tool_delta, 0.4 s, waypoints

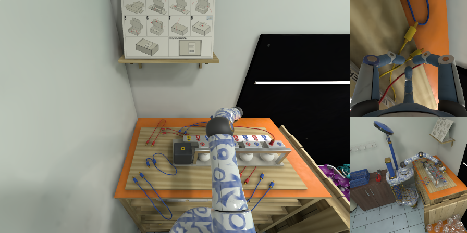R 315 711 704, -7 91 41, 79 -21 58, 20, tips 0 -18 133, 16 9 132, -16 9 133. Base. Head 0 40. Camera 1602, 0 64 76, 100 0 0

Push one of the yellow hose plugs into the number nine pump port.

R495496507500500500501t500500500i500500500m500500500 B500500500 E500502
